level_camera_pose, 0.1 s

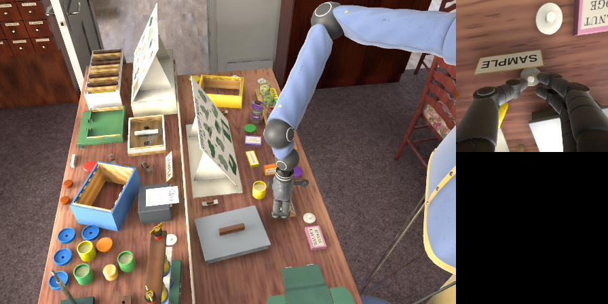R 186 1148 835, 0 100 0, -6 0 -100, 15, tips 0 -19 176, 15 18 178, -15 18 178. Base. Camera 1956, 0 72 70, 100 0 0
R546787459500600500494500400015t500500500i500500500m500500500 B500500500

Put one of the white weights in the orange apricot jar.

R546787459500600500494500400011t500503501i500497501m500496500
